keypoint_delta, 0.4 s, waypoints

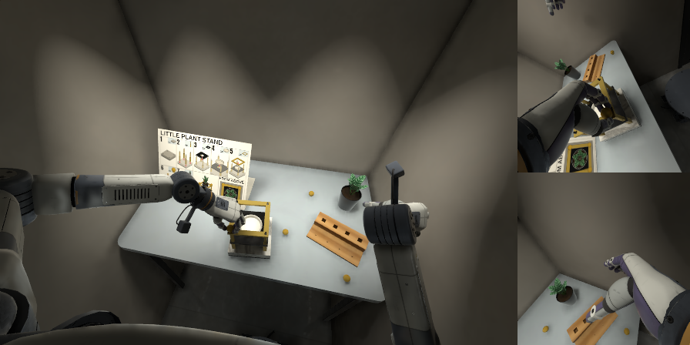R 351 487 310, 6 76 64, 99 0 -10, 96, tips 15 -12 123, 21 106 124, 4 106 125, -13 107 122, -28 104 102. L -93 637 327, 0 100 1, -100 0 2, 16, tips 16 -30 124, 25 -61 125, 6 -61 124, -10 -40 59, -20 -38 57. Base. Camera 1648, 0 75 66, 100 0 0

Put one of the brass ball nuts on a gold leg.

R500501499499498502499498503t500500500i500500500r500500500 L500501500522500514479500485t501485496i498508498m500506498r500500500l501500500 B499500500
